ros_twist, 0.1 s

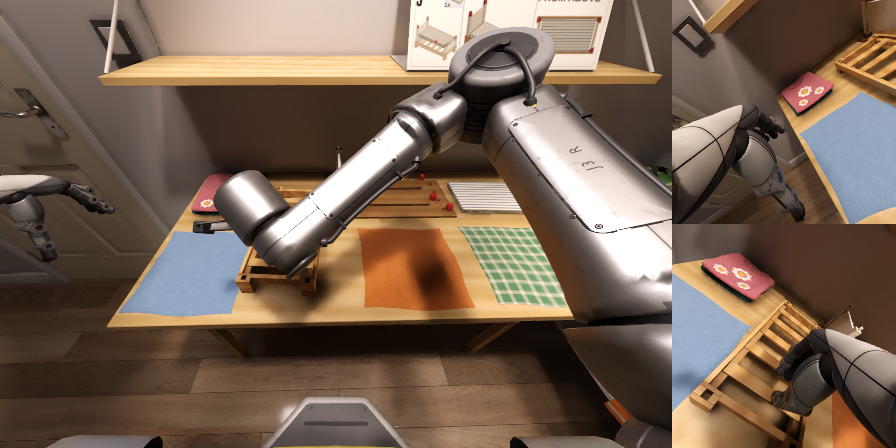R 456 130 869, -6 1 -100, 100 -1 -6, 24, tips 15 31 134, 25 71 136, 6 71 135, -11 71 132. L 432 496 960, 0 0 -100, -100 0 0, 104, tips 9 10 133, 25 -112 135, 6 -113 135, -11 -113 131. Base. Head 0 45. Camera 135 3 1275, 70 0 -71, 0 -100 0

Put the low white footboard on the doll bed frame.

right_twist: {linear: {x: 0.014, y: -0.007, z: 0.041}, angular: {x: 0.00, y: 0.00, z: 0.00}}
right_gripper: {position: 0.020}
right_thumb: {thumb_x: 0.000, thumb_y: -0.038, thumb_z: 0.010}
right_index: {index_x: 0.000, index_y: 0.026, index_z: 0.010}
right_middle: {middle_x: 0.000, middle_y: -0.003, middle_z: 0.010}
right_ring: {ring_x: 0.000, ring_y: 0.000, ring_z: 0.000}
left_twist: {linear: {x: 0.000, y: 0.000, z: 0.000}, angular: {x: 0.00, y: 0.00, z: 0.00}}
left_gripper: {position: 0.104}
left_thumb: {thumb_x: 0.000, thumb_y: 0.000, thumb_z: 0.000}
left_index: {index_x: 0.000, index_y: 0.000, index_z: 0.000}
left_middle: {middle_x: 0.000, middle_y: 0.000, middle_z: 0.000}
left_ring: {ring_x: 0.000, ring_y: 0.000, ring_z: 0.000}
cmd_vel: {linear: {x: 0.000, y: 0.000}, angular: {z: 0.00}}
head: {pan: 0.00, tilt: 0.00}
